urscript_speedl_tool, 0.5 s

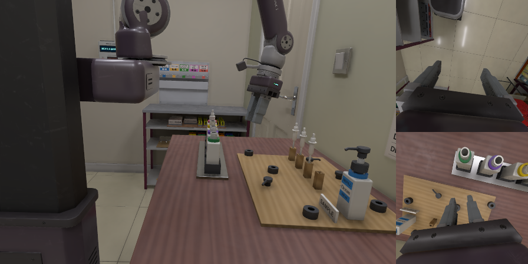R 172 138 718, -24 97 -9, -36 -1 93, 26. L -567 37 991, 0 100 0, -100 0 -1, 94. Base. Camera 310, 1 25 97, 100 -4 0

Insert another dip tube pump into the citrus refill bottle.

speedl(in_tool([-0.251, -0.060, -0.077, -0.01, -0.40, 0.06]), a=5) # right
rq_move(185) # right
speedl(in_tool([0.000, -0.001, 0.000, 0.00, 0.00, 0.00]), a=5) # left
rq_move(0) # left
set_base([0.000, 0.000, 0.000])
